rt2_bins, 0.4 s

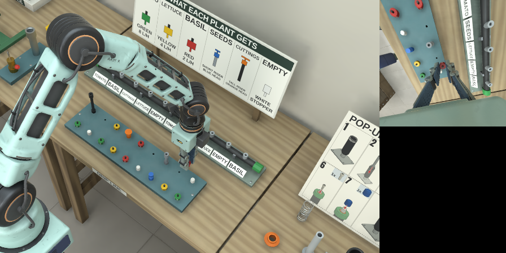R 487 -158 72, 0 0 -100, 100 1 0, 17. Base. Camera -144 -575 1290, 49 33 -81, 62 -78 6

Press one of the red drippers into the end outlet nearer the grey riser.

0 182 84 158 128 128 128 255 128 128 128
